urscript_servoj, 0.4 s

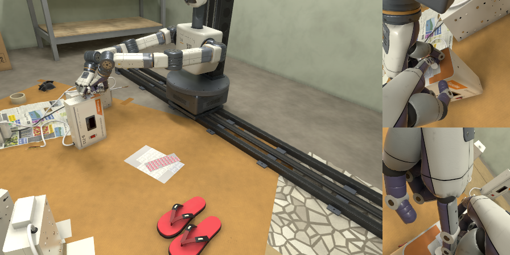R joints 79 5 -65 37 72 -55 -12, 778 -14 291, 5 4 -100, 79 62 7, 28, tips 16 17 107, 16 76 108, 6 44 74, -10 40 66, -22 39 59. L joints 93 8 -95 36 109 -70 -38, 714 65 316, -10 20 -97, -44 87 22, 0, tips 33 -78 95, 27 -146 94, 5 -40 64, -10 -38 59, -22 -38 55. Torso joints 16. Base. Camera 1153 1301 962, -55 -63 -55, -78 62 7
servoj([1.3764, 0.0865, -1.1399, 0.6485, 1.2577, -0.9526, -0.2014]) # right
rq_move(181) # right
set_thumb([0.016, 0.017, 0.107]) # right
set_index([0.016, 0.076, 0.108]) # right
set_middle([0.006, 0.044, 0.074]) # right
set_ring([-0.010, 0.040, 0.066]) # right
set_little([-0.022, 0.039, 0.059]) # right
servoj([1.6157, 0.1478, -1.6510, 0.6348, 1.9095, -1.2248, -0.6602]) # left
rq_move(255) # left
set_thumb([0.033, -0.078, 0.095]) # left
set_index([0.027, -0.146, 0.094]) # left
set_middle([0.005, -0.040, 0.064]) # left
set_ring([-0.010, -0.038, 0.059]) # left
set_little([-0.022, -0.038, 0.055]) # left
set_torso([0.016])
set_base([0.000, 0.000, 0.0000])

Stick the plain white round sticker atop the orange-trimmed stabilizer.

servoj([1.3749, 0.0865, -1.1400, 0.6475, 1.2575, -0.9511, -0.2021]) # right
rq_move(182) # right
set_little([-0.021, 0.039, 0.059]) # right
servoj([1.6235, 0.2109, -1.6324, 0.7254, 1.8857, -1.2299, -0.6273]) # left
set_thumb([0.033, -0.078, 0.094]) # left
set_index([0.027, -0.144, 0.096]) # left
set_middle([0.005, -0.039, 0.065]) # left
set_torso([0.018])
set_base([0.000, 0.000, 0.0001])
